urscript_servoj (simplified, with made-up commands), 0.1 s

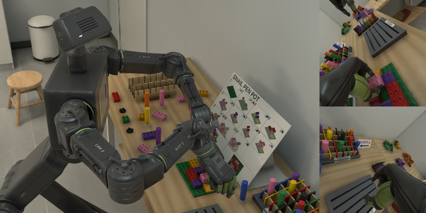R joints 95 57 -93 114 56 -90 92, 504 -286 183, 1 1 -100, 82 -57 0, 26, tips 15 18 124, 15 75 125, 6 44 74, -10 40 66, -21 39 60. L joints 81 18 -100 89 75 -40 10, 480 -68 50, 1 0 -100, -40 92 0, 16, tips 14 -25 124, 16 -66 125, 7 -45 63, -10 -43 56, -22 -42 51. Torso joints 365. Base. Camera 339 -1304 1143, -3 84 -54, 100 4 2
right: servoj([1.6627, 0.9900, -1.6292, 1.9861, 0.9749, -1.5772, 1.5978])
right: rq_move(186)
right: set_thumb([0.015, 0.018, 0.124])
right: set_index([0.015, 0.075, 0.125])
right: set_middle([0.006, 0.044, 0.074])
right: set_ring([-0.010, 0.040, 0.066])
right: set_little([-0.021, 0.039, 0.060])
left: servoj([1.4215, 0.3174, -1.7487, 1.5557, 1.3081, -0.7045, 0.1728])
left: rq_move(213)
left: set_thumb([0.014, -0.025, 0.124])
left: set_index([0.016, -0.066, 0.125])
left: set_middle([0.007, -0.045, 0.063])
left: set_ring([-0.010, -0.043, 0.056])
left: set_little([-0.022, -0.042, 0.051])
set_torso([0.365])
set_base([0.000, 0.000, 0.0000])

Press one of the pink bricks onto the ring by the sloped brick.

right: set_thumb([0.015, 0.018, 0.125])
right: set_middle([0.006, 0.043, 0.073])
right: set_little([-0.021, 0.039, 0.059])
left: servoj([1.4214, 0.3151, -1.7483, 1.5549, 1.3079, -0.7061, 0.1746])
left: rq_move(253)
left: set_thumb([0.015, -0.031, 0.123])
left: set_index([0.016, -0.061, 0.124])
left: set_little([-0.021, -0.042, 0.050])
set_base([0.000, 0.000, -0.0003])
